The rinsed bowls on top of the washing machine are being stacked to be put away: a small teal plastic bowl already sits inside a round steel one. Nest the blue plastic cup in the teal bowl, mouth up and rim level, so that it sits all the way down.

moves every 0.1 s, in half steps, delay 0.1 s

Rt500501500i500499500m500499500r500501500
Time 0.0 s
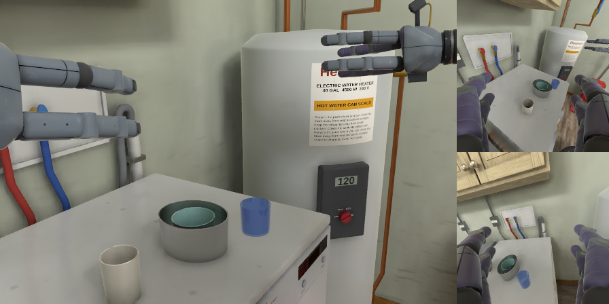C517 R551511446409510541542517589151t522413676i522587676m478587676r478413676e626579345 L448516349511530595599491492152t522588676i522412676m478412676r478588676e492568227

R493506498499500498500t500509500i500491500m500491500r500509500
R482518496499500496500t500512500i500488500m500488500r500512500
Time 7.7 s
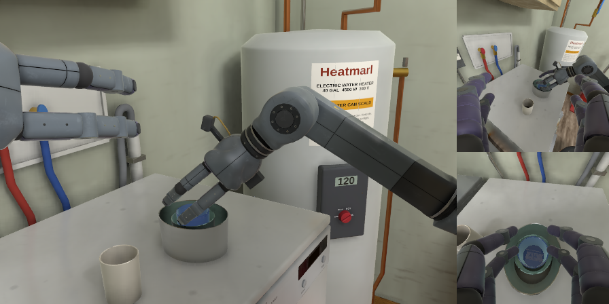C517 R475574422431567529539500592055t522463676i522537676m478537676r478462676e613577380 L448516349511530595599491492152t522588676i522412676m478412676r478588676e492568227

Rt500492500m500502499r500498499
Rm500503500r500497499
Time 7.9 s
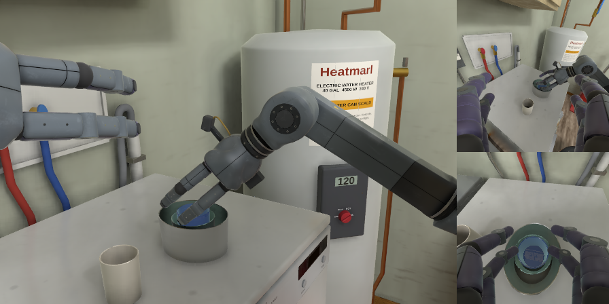C517 R475574422431567529539500592071t522454676i522545676m478539675r478461676e613577380 L448516349511530595599491492152t522588676i522412676m478412676r478588676e492568227

Rm500504500r500496499
Rm500505500r500495500
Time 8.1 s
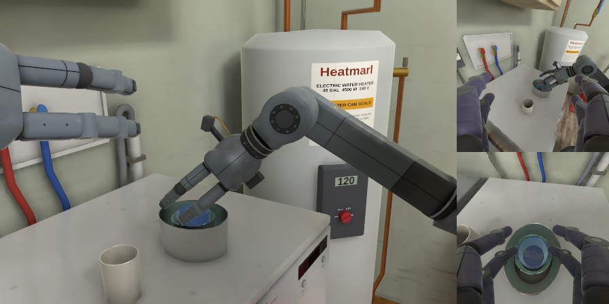C517 R475574422431567529539500592075t522453676i522547676m478540675r478459675e613577380 L448517349511530595599490492152t522588676i522412676m478412676r478588676e492568227

Rm500506501r500495501
Rr500496501
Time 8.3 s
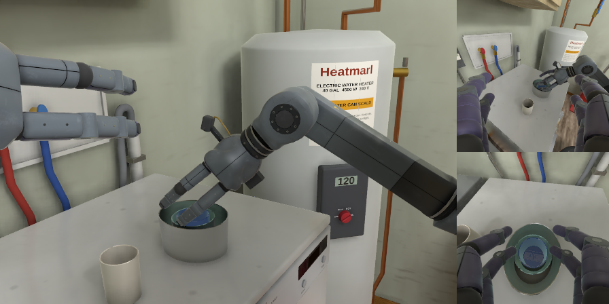C517 R475574422431567529539500592075t522453676i522547676m478543675r478456675e613577380 L448516349511530595599491492152t522588676i522412676m478412676r478588676e492568227

R500488500
R500470500m500502500e483500506
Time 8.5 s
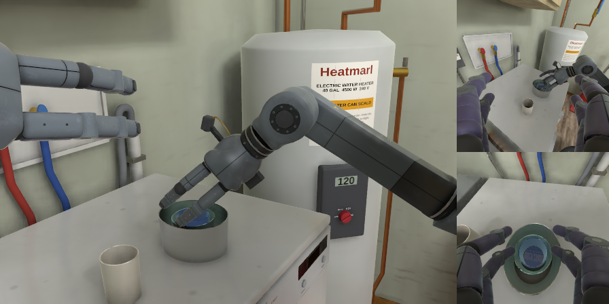C517 R475573422432567529539500592075t522453676i522547676m478546676r478454676e613577380 L448516349511530595599491492152t522588676i522412676m478412676r478588676e492568227

R494446502t500491500i500509500m500510500r500491500e468498516
R487424505i500510500m500510500r500490500e455488540
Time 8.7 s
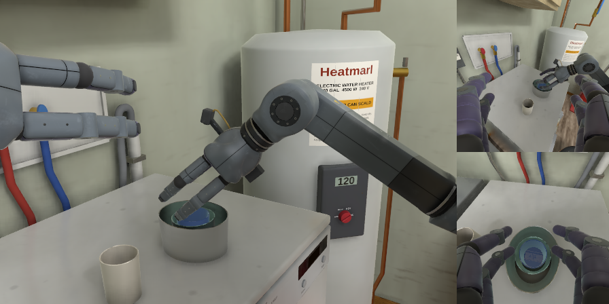C517 R475569422431567529539500592076t522452676i522547676m478547676r478453676e612577380 L448516349511530595599491492152t522588676i522412676m478412676r478588676e492568227

R483420506t500493500e458474566
R480428509e460472564
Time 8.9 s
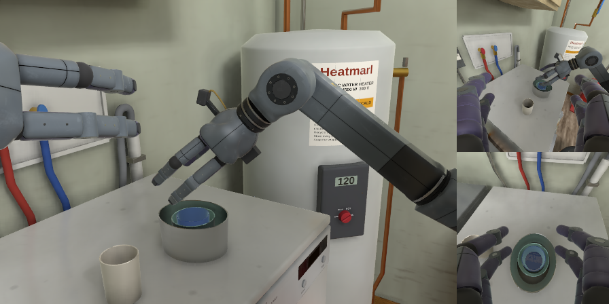C517 R473560423431567529539500592091t522445676i522555676m478555676r478446676e607576384 L448516349511530595599491492152t522588676i522412676m478412676r478588676e492568227

R483446511e465474549
R485462506e483472547
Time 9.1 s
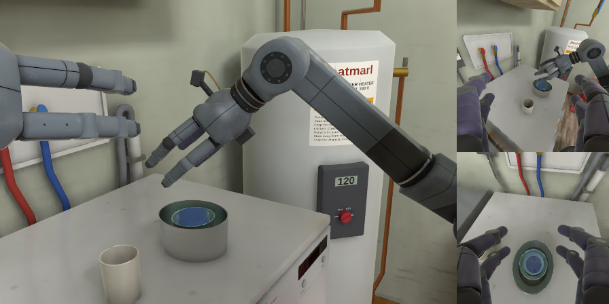C517 R471552424431567529539500592093t522444676i522556676m478556676r478444676e602572392 L448516349511530595599491492152t522588676i522412676m478412676r478588676e492568227

R492478503e496478536
R498492501
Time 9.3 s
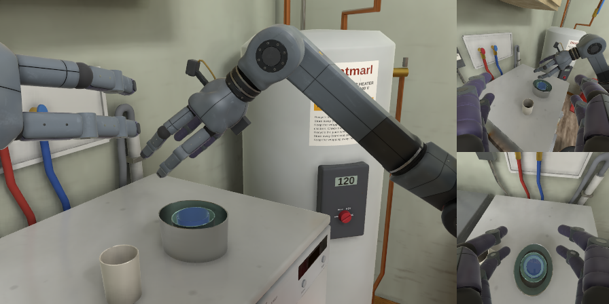C517 R469549424432567529539500592093t522444676i522556676m478556676r478444676e600568398 L448517349511530595599491492152t522588676i522412676m478412676r478588676e492568227

hold
hold
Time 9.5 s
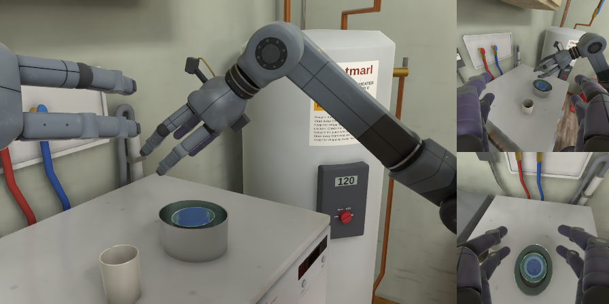C517 R470549424432567529539500592093t522444676i522556676m478556676r478444676e600568399 L448516349511530595599491492152t522588676i522412676m478412676r478588676e492568227

hold
hold
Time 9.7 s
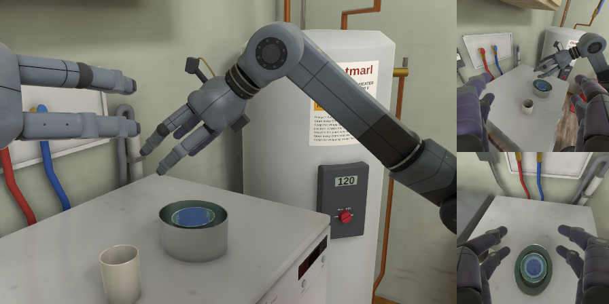C517 R469549424432567529539500592093t522444676i522556676m478556676r478444676e600568399 L448516349511530595599491492152t522588676i522412676m478412676r478588676e492568227

hold
hold
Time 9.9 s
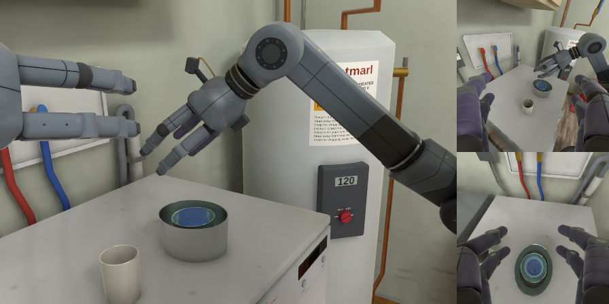C517 R469549424431567529539500592093t522444676i522556676m478556676r478444676e600568399 L448516349511530595599491492152t522588676i522412676m478412676r478588676e492568227

hold
hold
